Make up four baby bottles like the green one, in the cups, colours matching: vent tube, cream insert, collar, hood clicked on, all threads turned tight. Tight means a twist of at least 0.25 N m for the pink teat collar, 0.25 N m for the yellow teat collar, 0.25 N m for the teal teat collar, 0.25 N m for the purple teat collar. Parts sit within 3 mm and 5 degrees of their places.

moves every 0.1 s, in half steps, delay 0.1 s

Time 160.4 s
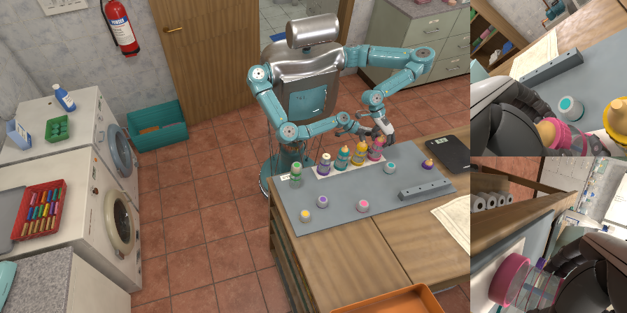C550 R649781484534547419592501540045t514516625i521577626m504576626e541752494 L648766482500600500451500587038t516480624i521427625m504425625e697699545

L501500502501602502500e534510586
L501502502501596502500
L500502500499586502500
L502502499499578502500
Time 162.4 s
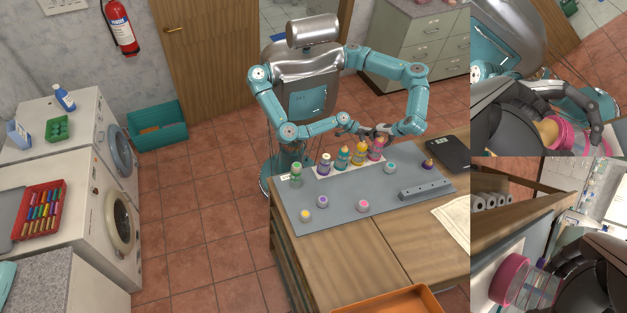C550 R649781484535547419592501540045t515516624i521577626m504576626e541752494 L649766482500600500563500423044t517483625i522425626m504424626e686708527

L500500500500396500500i499492500
L499500502500394500500t499503500
L499500502500394500500t499501500i499498500e549494588
L498500501500396500500i500501500
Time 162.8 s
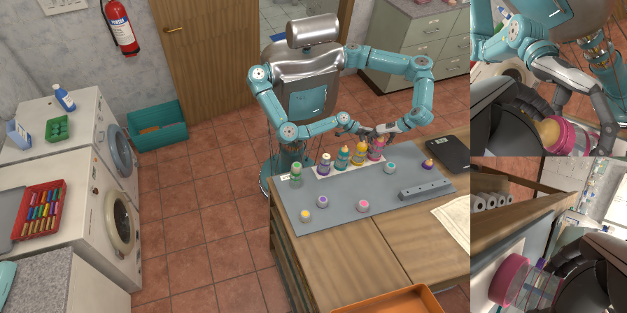C550 R649781484535547419592501540045t515516624i521577626m504576626e541752494 L649766483501600500600499498055t516488625i521417626m504419626e697708544

L500500500500398500500
L500498500499402502500e522486568
L498500501499410502500
L498500501500418500500
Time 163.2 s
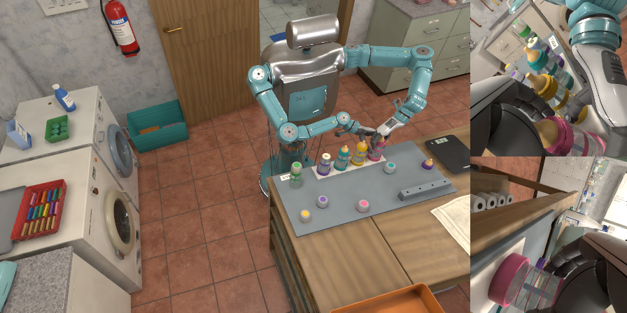C550 R649781484534547419592501540045t515516624i521577626m504576626e541752494 L649766483500600500577500564055t515488625i521418626m504418626e702705558

L498500501500422500500
L498500499500422500500
L499500498500420500500
L501500496498414501500
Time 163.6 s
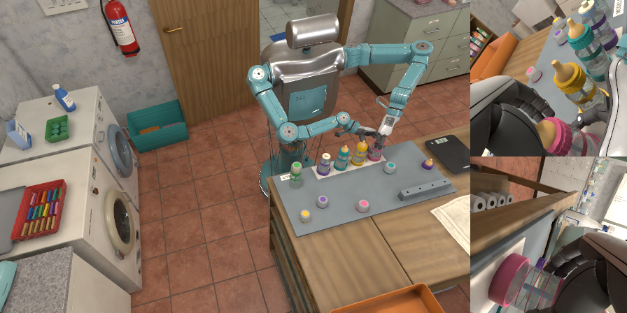C550 R649781484534547419592501540045t515516624i521577626m504576626e541752494 L648766483501600501536499593055t515488625i521418626m504418626e702705560

L501498496498408501500
L501498496498402501500
L501500496500396500500
L499500498500394500500e453496399
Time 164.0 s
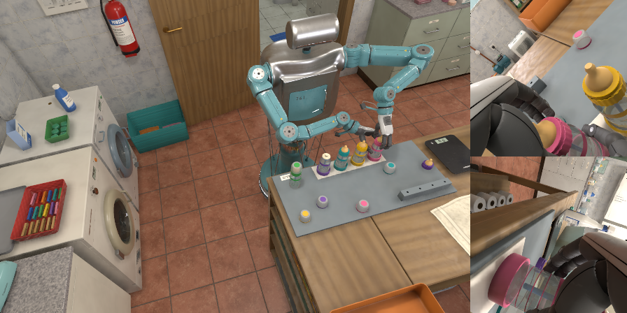C550 R649781484534547419592501540045t515516624i521577626m504576626e541752494 L648766482500600500469500595055t515488625i521418626m504418626e698706547

L499500498499394498500m500501500
L501500498501394498500t500495500i500505500m500505500e436492404
L500502500502394499500e434464418
L500498500500420500500t500495500i500505500m500505500e445458443
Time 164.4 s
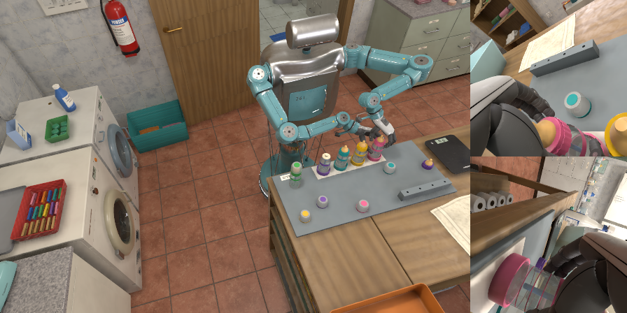C550 R649781484534547419592501540045t515516624i521577626m504576626e541752494 L648766482499600500407500537048t516485625i521422626m504422626e686702527

L502498499499462498500t500496500i500506500m500505500
Lt500496500i500506500m500501500
Lt499496500i500506500
L498500501t500497499i500503499m500503499
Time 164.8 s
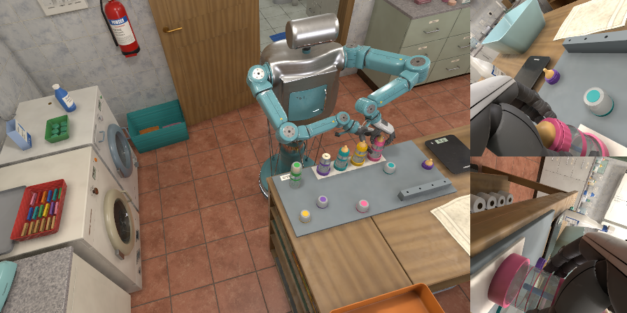C550 R649781484535547419592501540045t515516624i521577626m504576626e541752494 L649766482500600499402500521042t516482625i521427626m504424626e683700524

L498500501500526500500t500489498i500508498m500506498
L498502501501568502500t501482496i499512497m500508498
L501500502501596502500t501481496i499513497e551490566
L501500502500606500500t501480496i499513497
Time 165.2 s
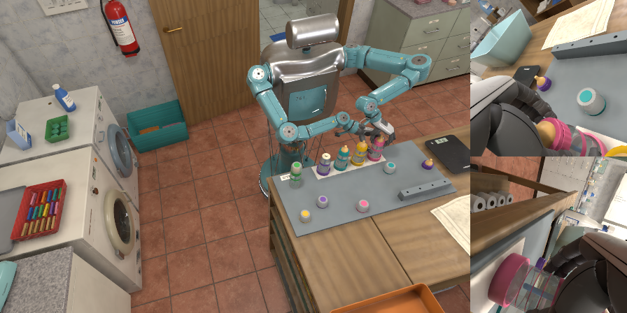C550 R649781484534547419592501540045t515516624i521577626m504576626e541752494 L648766482500600500419500559039t516480624i521428625m504426625e689699532

L499500502500608500500e555502594
L499500502500606500500t500481496
L501500502500604500500
L501502502501600502500
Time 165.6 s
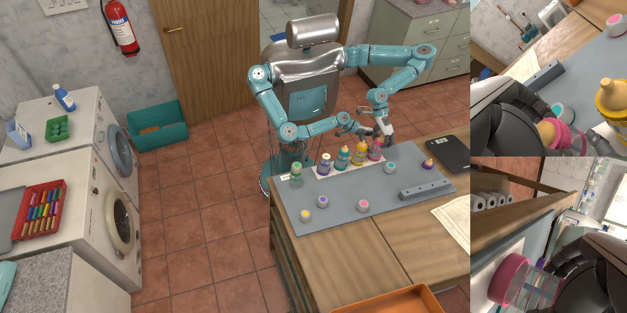C550 R649781484534547419592501540045t515516624i521577626m504576626e541752494 L648766482500600501474500597039t517480624i521428625m504426625e699700551

Rt503522496 L502502501501594502500e519502557
L502500501499584502500
L502500499499576502500
L504500499500572500500
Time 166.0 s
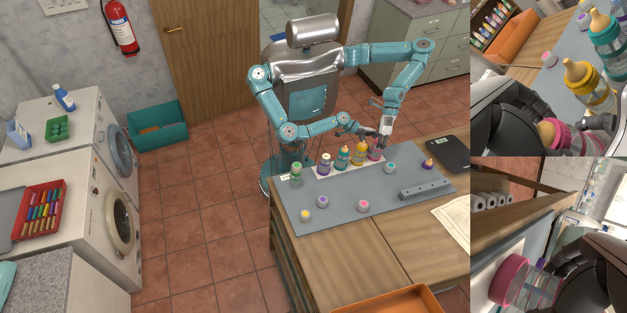C550 R649781484534547419592501539045t515516624i521577626m504576626e541752494 L648766483500600500546500589039t517480624i521428625m504426625e702700560

L503500497500570500500t499481495e499510490
Re500504500 L501500498501570502500e498530480
L501500498501578502500e495542470
L502500499501592502500
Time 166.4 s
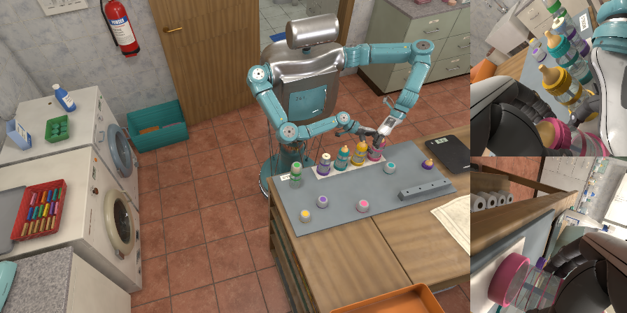C550 R649780483534547419592501539045t515516624i521577626m504576626e541752494 L649766483501600500580499559038t517480624i521428625m504426625e701705556

L502500499501604502500
L501500498501608502500e464508415
L499500498501606502500t498481496m501507498
L499500496500606500500
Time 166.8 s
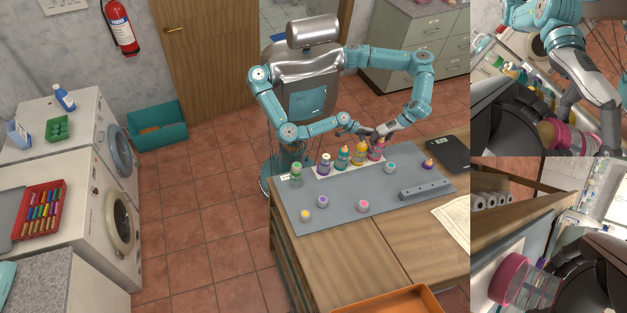C550 R649780483534547419592501539045t516516624i521577626m504576626e541752494 L649766483500600500598500479038t517480624i521428625m504426625e695708540

L499500496502606499500t499490498i500507499m500503499e441500413
L499500496502608499500t500499500i499500500m499500500
L498500499500584500500t500501500i500499500m500499500
L498500499500542500500t499501500i500498500m500498500
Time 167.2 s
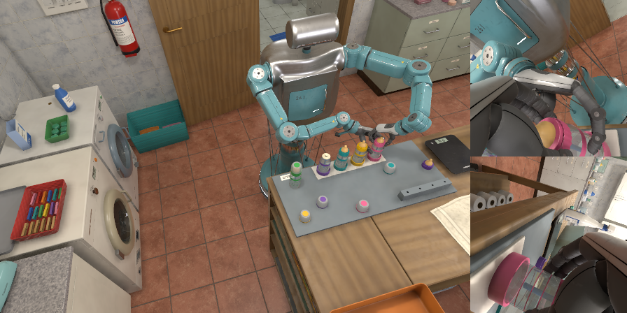C550 R649780483534547419592501539045t516516624i521577626m504575626e541752494 L649767482500600500564500423041t518481624i521427625m504425625e684709525

L500500500501488498500t499502500i500498500m500497500
L500500500501436498500t499502500i500498500m500497500e531496535
L498500501500404500500t499506500i500493500m500495500
L501500502500394500500t499505500i500493500
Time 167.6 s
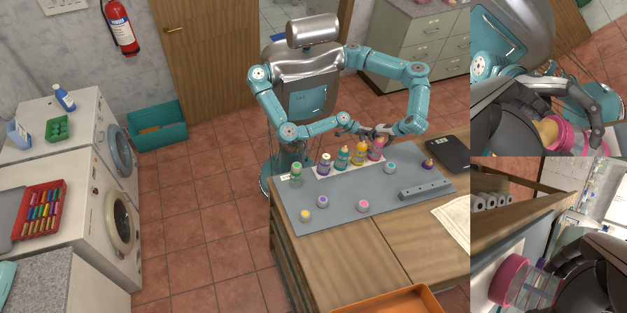C550 R649781484535547419592501540045t515516624i521577626m504576626e541752494 L649767482501600500578499437046t517484624i521423625m504422625e689709531

L501500502501394502500i500495500e551494581
L498500501501394502500t499501500i500499500
L498498501498394501500
L498500501498396501500i500501500
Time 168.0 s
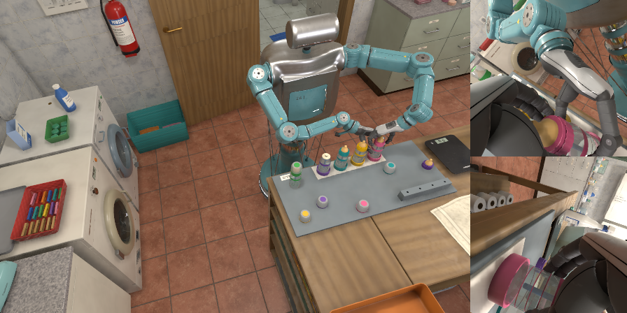C550 R649781484534547419592501540045t515516624i521577626m504576626e541752494 L649767483501600501599499511055t516488624i521417625m504419625e699707549

L498500501499404502500
L498500501501414502500e514484548
L499500498500422500500
L499500498500424500500
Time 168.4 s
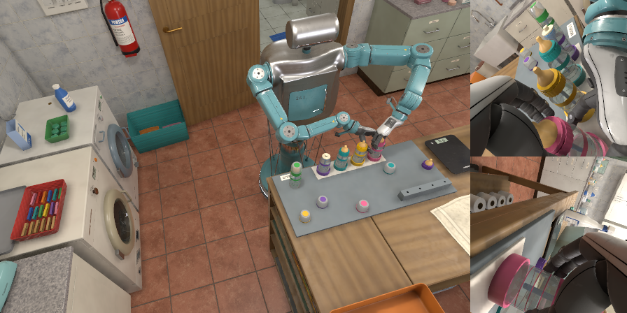C550 R649781484534547419592501540045t515516624i521577626m504576626e541752494 L649767483501600500565499576055t516488624i521418625m504419625e702705559

L498498501501424502500
L500500500501424502500
L501500496500418500500
L501500496499408498500
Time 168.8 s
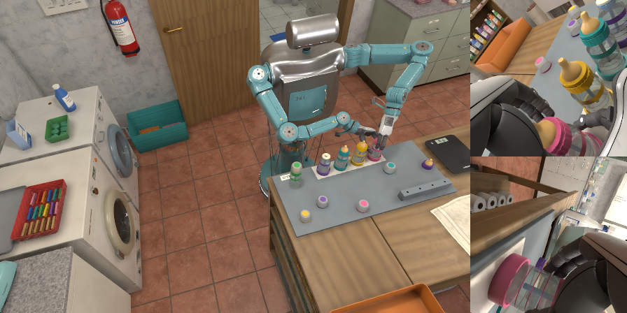C550 R649781484534547419592501540045t515516624i521577626m504576626e541752494 L648767483500600501522499598055t516488624i521418625m504419625e702705558

L501498496498400499500
L499498496498396501500
L499500498500394500500
L501500498500394500500t500499500e443500400
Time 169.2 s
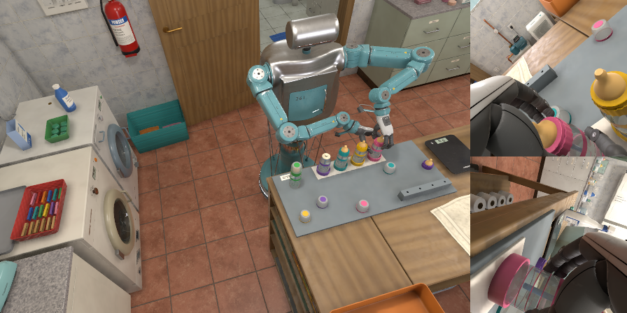C550 R649781484534547419592501540045t515516624i521577626m504576626e541752494 L648766482499600500451500587055t516488624i521418625m504419625e696706541

L501502498502394499500t500495500i500505500m500505500e439490408
L501500498501394498500e433466416
L500500500501420498500t499495500i500505500m500505500e447460443
L500498500499462498500t499496500i500505500m500505500
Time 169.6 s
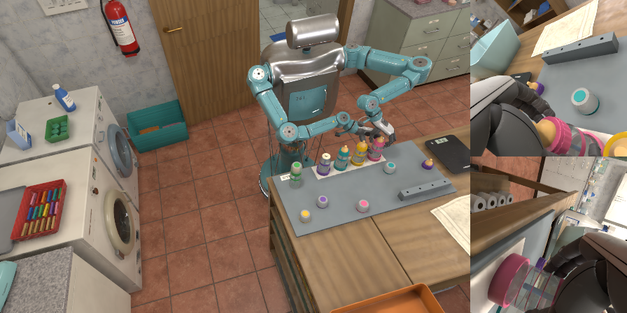C550 R649781484534547419592501540045t515516624i521577626m504576626e541752494 L648767481500600499403500524046t515484624i521423626m504423625e684701525

Lt500496500i500505500m500502500
Lt500496500i500505500m500499500
Li500503499m500502499
Rt503536489i499477494m500488496 L498502501502526499500t501482496i500512497m500508498
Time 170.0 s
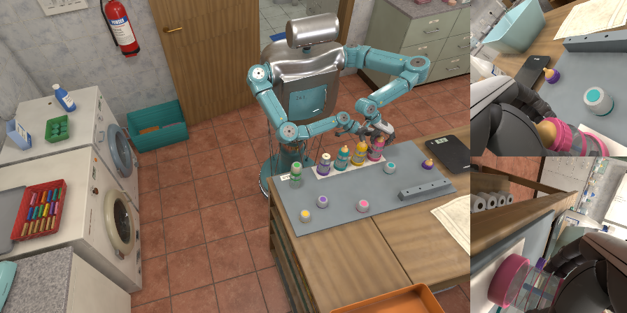C550 R649781484534547419592501540045t515516624i521577626m504576626e541752494 L649766482500600499402500520042t515482625i521426626m504423625e683700524

Rt505547482i499469490m500484495 L500502500502568499500t503466489i499523493m501513496
Rt505548481 L501500502501594502500t505455481i499530490m501517495e550488564
Rt505549480i499467489m501482494 L501500502501600502500
L501500502500602500500t504455480i499532488m501518494
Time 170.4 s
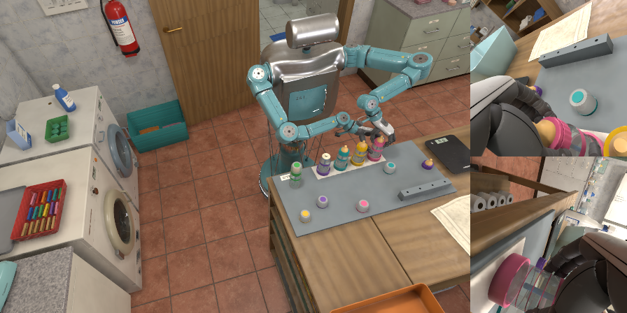C550 R649781484534547419592501540044t515517624i521576625m504575625e541752494 L648767482500600500430500572037t516479624i522427625m504425625e692699536

L501500502498602501500e549506596
L501502502498602501500i497531489
L500502500501602502500
L500502500501596502500
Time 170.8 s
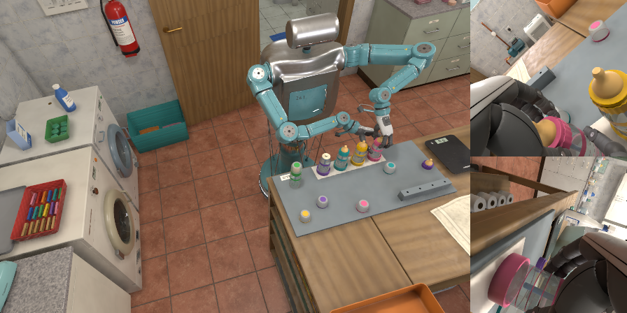C550 R649781484534547419592501540044t515517624i521576625m504575625e541752494 L648767483500600501499499600037t516479624i523429625m504425625e701700554

L502502499499584502500
L502502499501576502500
L504502499500572500500
L503502497498570501500
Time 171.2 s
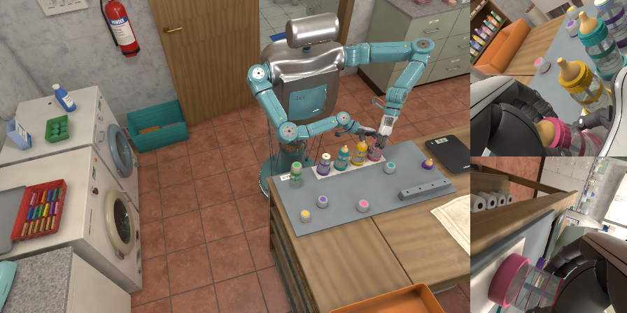C550 R649781484534547419592501540044t515517624i521576625m504575625e541752494 L648767483501600501554499584037t516479624i523429625m504426625e702701559

L501502498501570502500e496522480
L501502498501578502500e495538470
L501502498501588502500
L501502498501596502500
